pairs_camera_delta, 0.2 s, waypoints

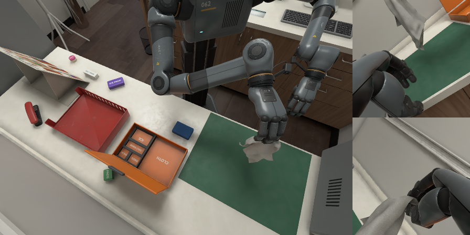R 254 50 473, 8 84 54, 1 54 -84, 0, tips 18 47 119, 25 61 125, 6 59 124, -13 54 121. L 486 -44 725, -7 64 77, 45 -67 60, 36, tips 17 -21 123, 26 -73 125, 6 -73 125, -15 -73 121. Base. Camera 800, -5 -45 -89

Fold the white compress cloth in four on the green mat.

R: position x=+0 y=+0 z=+0 thumb thumb_x=+3 thumb_y=+22 thumb_z=-12 index index_x=-2 index_y=-22 index_z=-9 middle middle_x=+0 middle_y=-10 middle_z=-5 ring ring_x=+0 ring_y=+0 ring_z=+0 | L: grip=-1 thumb thumb_x=+0 thumb_y=+0 thumb_z=+0 index index_x=+0 index_y=+1 index_z=+0 ring ring_x=+0 ring_y=+0 ring_z=+0 | base forward=+0 left=+0 turn_left=+0.0
